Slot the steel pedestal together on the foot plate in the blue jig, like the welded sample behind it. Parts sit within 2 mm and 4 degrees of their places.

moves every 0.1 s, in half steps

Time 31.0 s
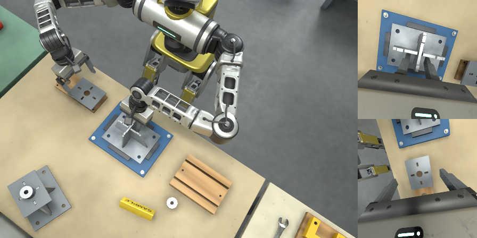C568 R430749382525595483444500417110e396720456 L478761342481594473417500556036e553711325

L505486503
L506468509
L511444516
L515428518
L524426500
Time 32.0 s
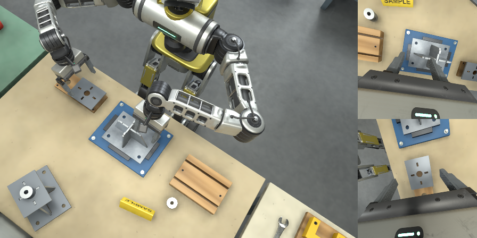C568 R430749382525595483444500417110e396721456 L491742328480594473419500559064e570703325

L543508407498504502500
L540508406498504500500
L540510406498504500500
R500502500 L541514408496504503500
R500514500 L541524410
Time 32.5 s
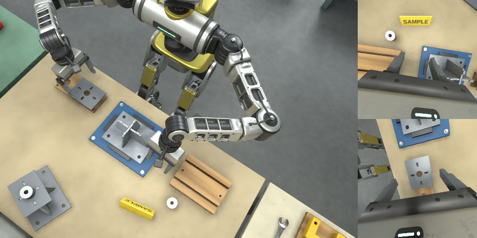C568 R430750382525595483444500417110e396721456 L503745300477593472422499562064e585707327

R500534500 L540534414498504500500
R498558500 L535546419498504500500
R498574500 L533556423
R498574500 L531566432498502500500
R498568500 L527566443
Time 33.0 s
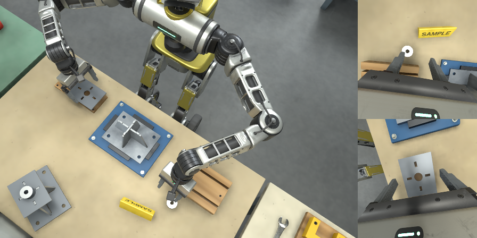C568 R430767382525595484444500417110e397726459 L513760280476593472423500564064e589713329

R500556500 L519556456498502500500
R500544502 L513540469
R500528500 L507524483
R500514500 L505512491498500502500
R500506500 L501504496
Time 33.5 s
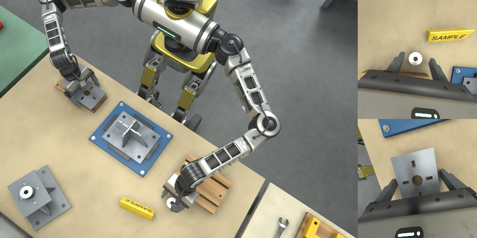C568 R430775382525595483444500417110e398729461 L515768273475592471424500565064e589717329

hold
hold
R500500500500500500460
R500500500498500500460
R500500500498500500460
R500500500500500500490
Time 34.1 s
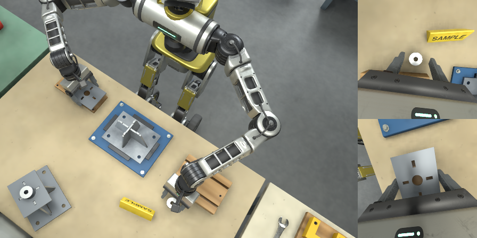C568 R430776382525595483444500417096e398729461 L515768273475592471424500565064e589717329

R500498500500500500490
R500486500500500500490
R500474500
R500466500
R500464500
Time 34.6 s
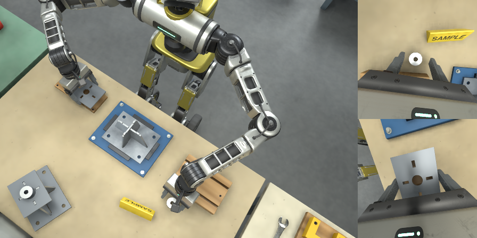C568 R430772382525595483444500417096e397728461 L515768273475592471424500565064e589717329

R500472500
R500484500
R500492500
hold
hold
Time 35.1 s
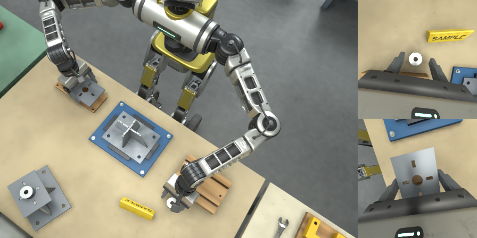C568 R430768382525595483444500417096e397727460 L515768273475592471424500565064e589717329

R507484493
R516466485e498488474
R526444475e497484460
R535430468e500484443
R547426455e505484424
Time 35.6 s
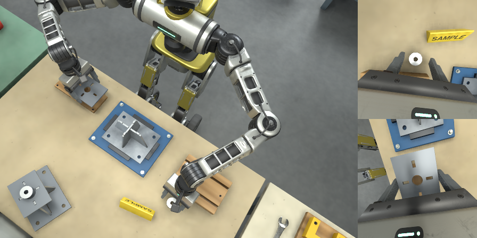C568 R434760378525595483444500417096e397724451 L515768273475592471424500565064e589717329

R556432446e510480415
R564446438
R572462435498500500500
R576478432
R575490430498500498500
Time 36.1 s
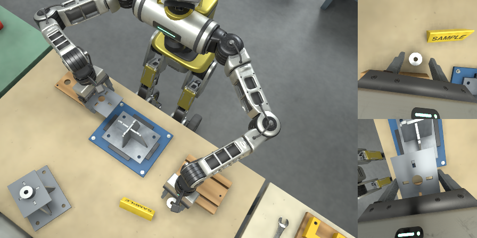C568 R453745360525595483444500417096e403720426 L515768273475592471424500565064e589717329

R575498428
R575500428
R573500430
R568504435
R549518455
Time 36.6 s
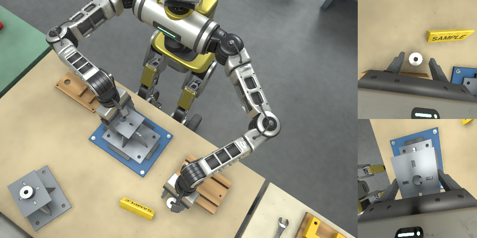C568 R473746341525595483444500417096e418718405 L515768273475592471424500565064e589717329

R526528475
R508526490
R501516496
hold
hold
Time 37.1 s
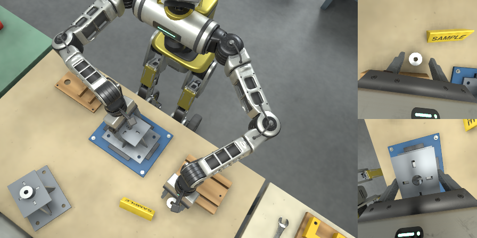C568 R477752338525595482444500417096e421720403 L515768273475592471424500565064e589717329

hold
hold
hold
R498496502
hold
R500496502
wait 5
R500500500
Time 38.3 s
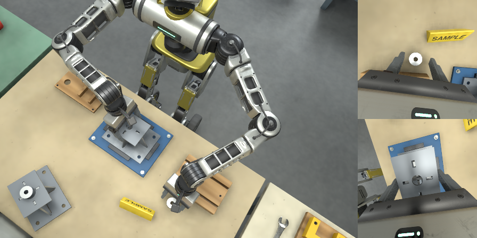C568 R477752338525595482444500417096e421720403 L515768273475592471424500565064e589717329

R500502500502500500500
R500504500
R500502502
R500500502
R498500500
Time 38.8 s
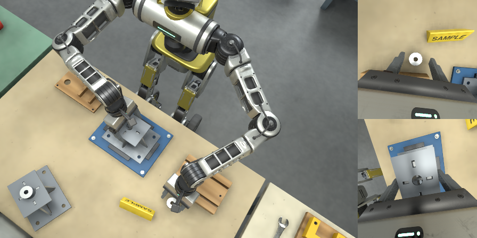C568 R477753338525595483444500417096e421721403 L515768273475592471424500565064e589717329

R500502500
R500504500
R500504502
R500502502
R500500500
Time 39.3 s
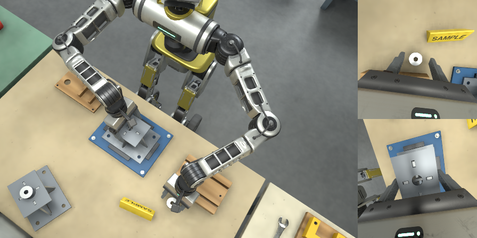C568 R477755338525595483444500417096e421721403 L515768273475592471424500565064e589717329

hold
hold
R500504500500500500514
hold
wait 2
R500498500
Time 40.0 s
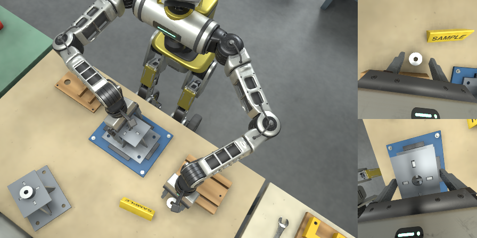C568 R477755338525595483444500417110e421722403 L515768273475592471424500565064e589717329

R500484500
R500466500
R495446505
R486434513
R462446529
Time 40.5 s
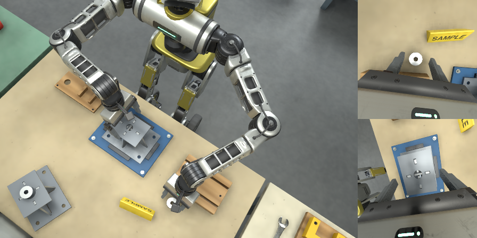C568 R475743340525595483444500417110e420716403 L515768273475592471424500565064e589717329

R441466545
R426480555
R421488560
R421494560
R423494558 L500504500
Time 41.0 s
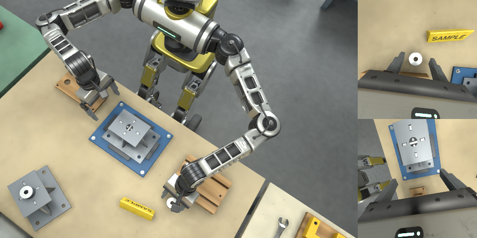C568 R454738356525595483444500417110e407716419 L515768273475592471424500565064e589717329

R424494556 L502516502
R430494553 L504532501
R446494542 L504542501
R462496529 L502542500e498508500
R477498518 L500532500e496504499
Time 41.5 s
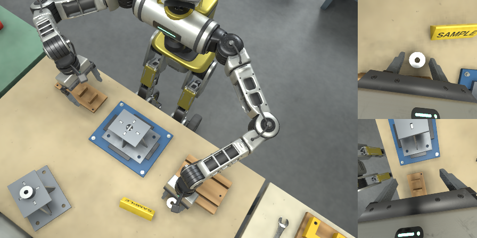C568 R440737366525595483444500417110e399716435 L516776273475592471424500565064e589719329

R486500511 L500516500
L500506500
hold
hold
hold
L500500500500500498460
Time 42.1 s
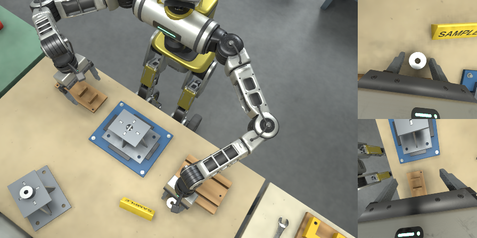C568 R438737368525595483444500417110e399716437 L516779273475592471424500565064e589719329

L500500500500500498460
L500500500500500500460
L500500500500500500461
L500498500
L500488500
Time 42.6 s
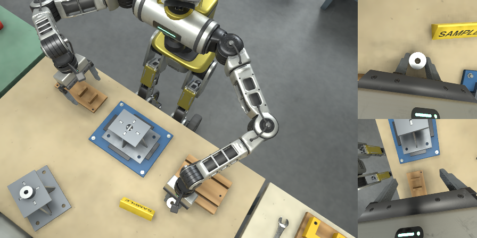C568 R438737368525595483444500417110e399716437 L516779273476593471424500565040e589719329

L500474500
L498466500
L500466500
L500476500
L500486500
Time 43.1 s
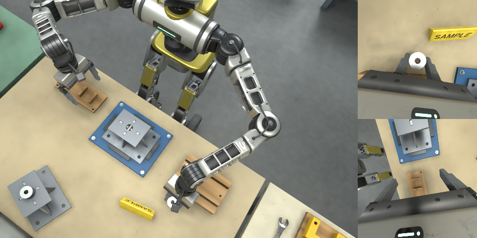C568 R438737368525595483444500417110e399716437 L516772273476593471424500565040e589717329

L500494500
hold
hold
hold
L493484509
L487466520500502500500
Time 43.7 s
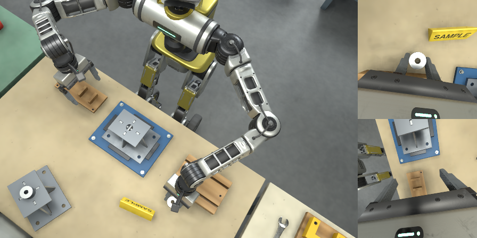C568 R438737368525595483444500417110e399716437 L515770274476593471424500565040e589717329

L480444534500504500500
L473426545500506502500
L468416552500506500500
L465416555500506500500
L458422564502508500500
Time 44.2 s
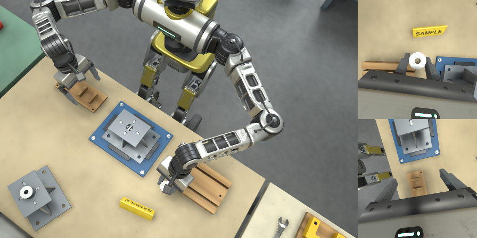C568 R438737368525595483444500417110e399716437 L509753285474592472427500568040e588711328

L454434573502510500500e474468492
L447452582500510500500
L446468586500510500500
L443484591500510500500
L441496593500510500500
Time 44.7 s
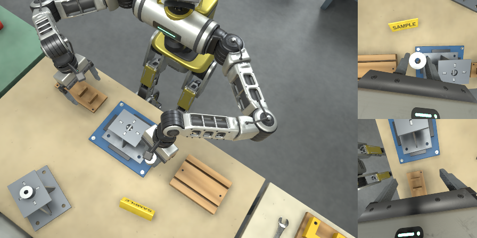C568 R438737368525595483444500417110e399716436 L494739309472593475434500575040e580705326

L441500593502512500500
L443500591502512500500
L443502591500510500500
L448506584500510500500
L462520563
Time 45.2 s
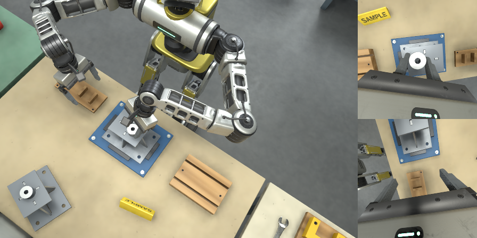C568 R438737368525595483444500417110e399716436 L478740333470593478442500581040e562704324

L478532536500504502500
L491528516e494510499
L497516505e498500500
L500506500
hold
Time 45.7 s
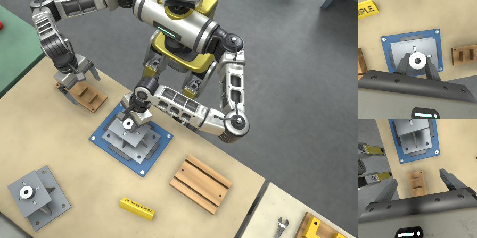C568 R438737368525595483444500417110e399716437 L475746338469593479443500582040e559706324

hold
hold
hold
L500502500
L500504500
L500504500
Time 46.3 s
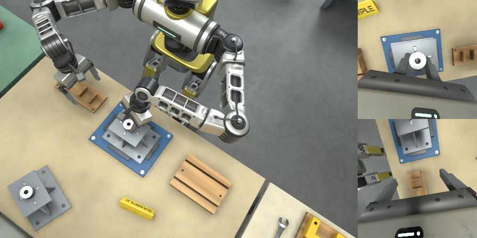C568 R438737368525595483444500417110e399716437 L475747338469593479443500582040e559706324

L500504500
hold
L502502500
L502504500
L500506500
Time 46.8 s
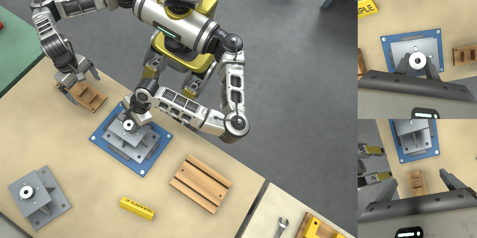C568 R438737368525595483444500417110e399716437 L475748338469593479443500582040e559706324

L500504502
L500504500
L500502500
hold
hold
L500502500502500500524
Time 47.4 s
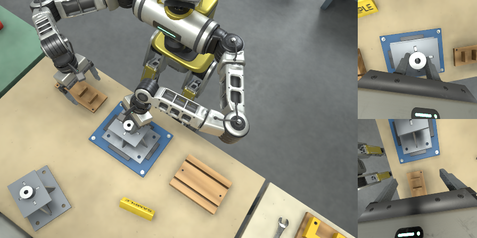C568 R438737368525595483444500417110e399716437 L475749338469593478443500582040e559707324

hold
hold
hold
L502492502
L507480505
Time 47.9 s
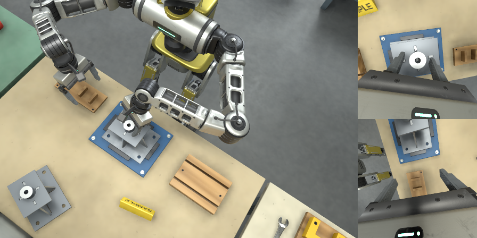C568 R438737368525595483444500417110e399716437 L476748338469593479443499582064e560707324

L512462510
L518444513
L516430511
L512424508
L507432505
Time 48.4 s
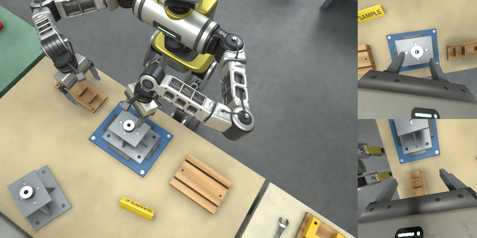C568 R438737368525595483444500417110e399716437 L480731341469593479443499582064e561699325

L502448502
L500464500
L500478500
L500492500
L500498498
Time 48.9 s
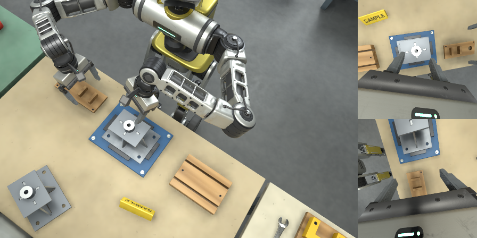C568 R438737368525595483444500417110e399716437 L480724341469593479443499582064e560695325

hold
L500500500
hold
hold
hold
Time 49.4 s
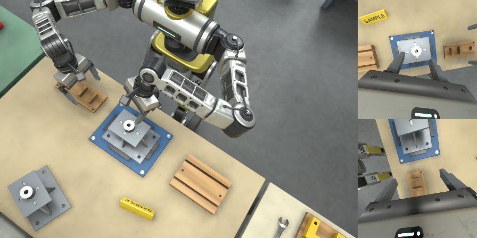C568 R438737368525595483444500417110e399716437 L480724341469593479443499582064e560695326

hold
hold
hold
hold
hold
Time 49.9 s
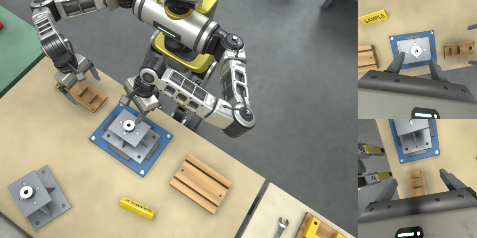C568 R438737368525595483444500417110e399716437 L480724341469593479443499582064e560695326

done
